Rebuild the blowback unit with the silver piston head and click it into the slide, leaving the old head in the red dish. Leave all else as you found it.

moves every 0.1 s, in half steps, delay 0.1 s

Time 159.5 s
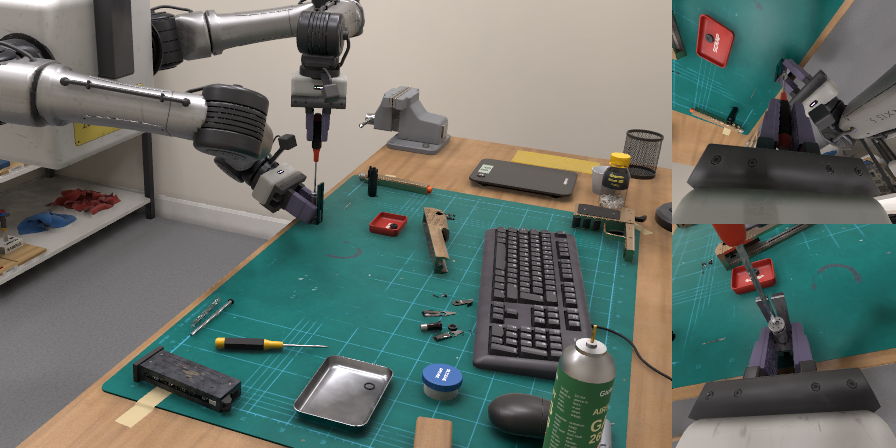C522 R494629583582542462458500409021e462572528 L492593583500600500400500505014e498549665

L499504501500602500500
L499504501500602500500
L499506501500598500500
L499504501500576500500
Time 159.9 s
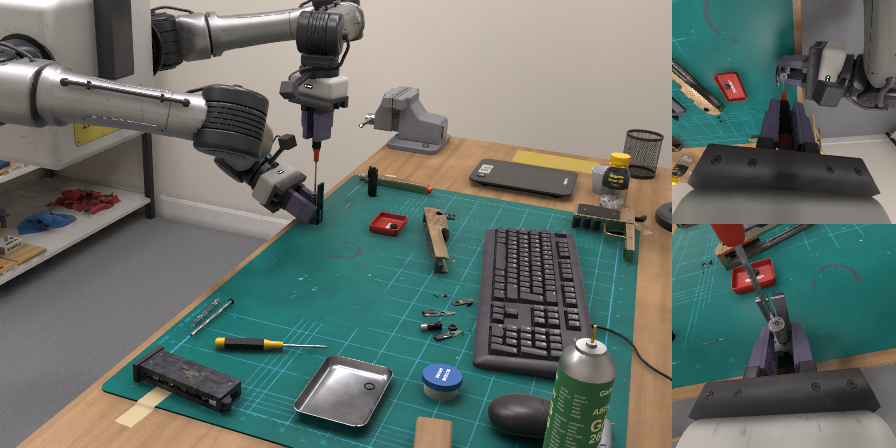C522 R494629583582542462458500409021e462572528 L492593583500600500427500568014e498551665

L499504501500552500500e500502500
L499504501500538500500
L499504501501536501500
L500504500501536501500
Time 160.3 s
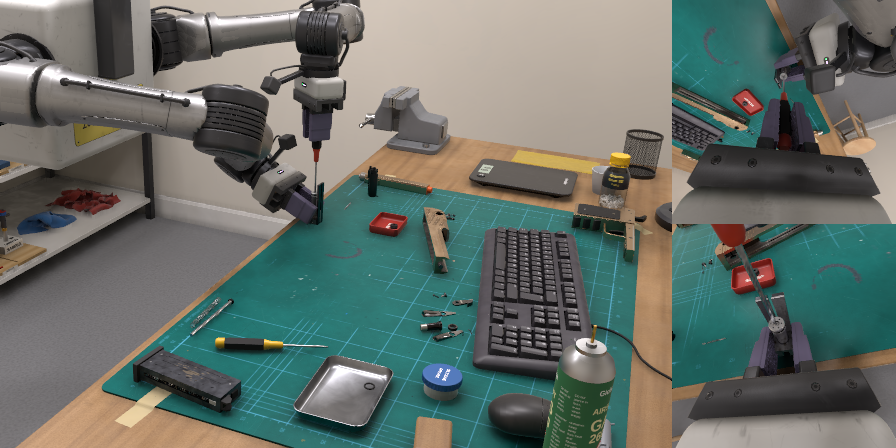C522 R494629583582542462458500409021e462572528 L492593583500600500455500589014e498552665

L500504500500538500500
L499504501500560500500
L499504501500584500500
L499504501500598500500e500506503
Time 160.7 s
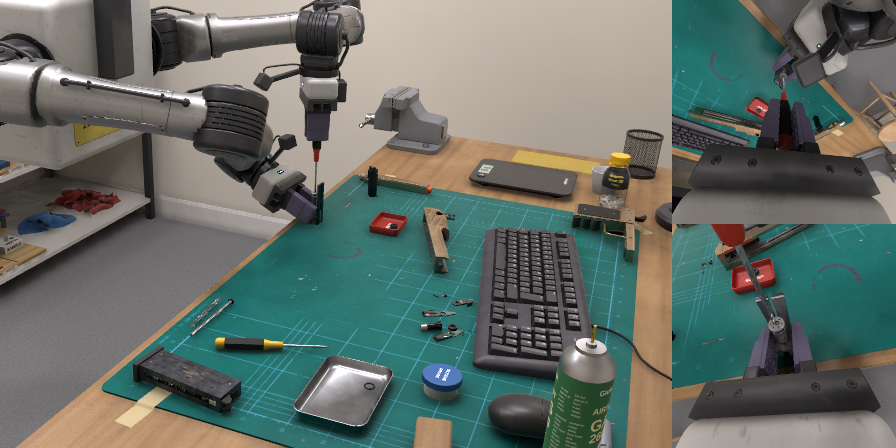C522 R494629583582542462458500409021e462572528 L492593584500600500488500599014e499553665

L500504503500602500500
L500504503501602501500
L501504501501602501500
L501504501500602500500
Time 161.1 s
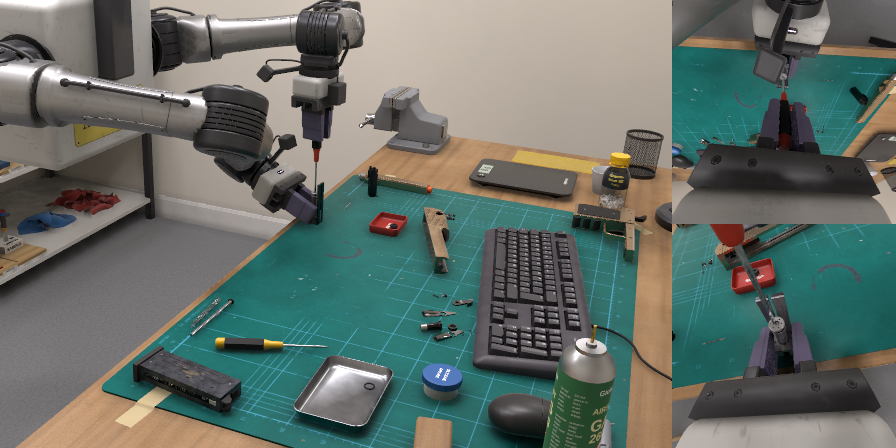C522 R494629583582542462458500409021e462573528 L492593584500600501554500584014e499555665

L501504501500596500500e500506503
L499504501500562500500
L500504500500526500500
hold
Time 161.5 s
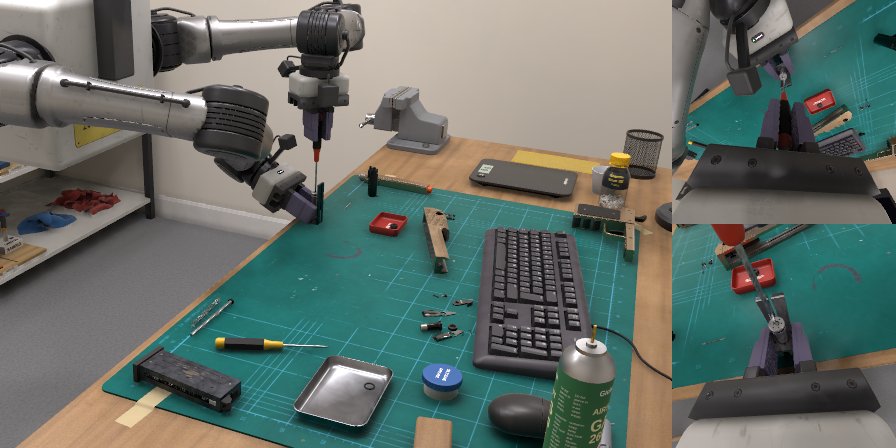C522 R494629583582542462458500409021e462573528 L492593584500600500589500546014e499556665

hold
L499498501
L499492501500496500500
L500492500500456500500e500488500
L501496499500412500500e500484500
